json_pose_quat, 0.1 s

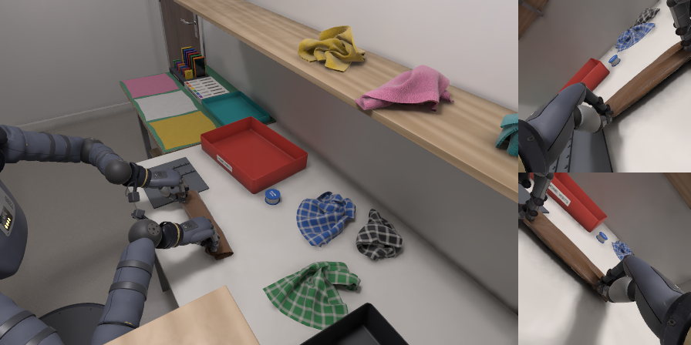R 562 -139 839, 30 3 -95, 91 30 29, 0, tips 16 43 124, 22 54 127, 4 48 125, -13 47 122, -28 49 110. L 543 70 840, 31 3 -95, -95 3 -31, 0, tips 15 -40 124, 24 -49 125, 7 -49 125, -10 -43 56, -22 -42 51. Base. Camera 429 -760 1588, 33 71 -62, 91 -42 1
{"right": {"position": [0.562, -0.139, 0.839], "rotation": [0.115, 0.584, 0.797, 0.101], "gripper": 0.000, "thumb": [0.016, 0.043, 0.124], "index": [0.022, 0.054, 0.127], "middle": [0.004, 0.048, 0.125], "ring": [-0.013, 0.047, 0.122], "little": [-0.028, 0.049, 0.110]}, "left": {"position": [0.543, 0.070, 0.840], "rotation": [0.124, -0.688, 0.708, -0.100], "gripper": 0.000, "thumb": [0.015, -0.040, 0.124], "index": [0.024, -0.049, 0.125], "middle": [0.007, -0.049, 0.125], "ring": [-0.010, -0.043, 0.056], "little": [-0.022, -0.042, 0.051]}, "base": [0.000, 0.000, 0.000]}

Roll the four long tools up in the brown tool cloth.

{"right": {"position": [0.558, -0.139, 0.829], "rotation": [0.115, 0.585, 0.797, 0.100], "gripper": 0.001, "thumb": [0.020, 0.077, 0.106], "index": [0.019, 0.029, 0.115], "middle": [0.005, 0.039, 0.119]}, "left": {"position": [0.539, 0.070, 0.830], "rotation": [0.123, -0.688, 0.709, -0.099], "thumb": [0.020, -0.074, 0.106], "index": [0.018, -0.032, 0.117], "middle": [0.004, -0.032, 0.115], "ring": [-0.010, -0.042, 0.056], "little": [-0.021, -0.041, 0.051]}}
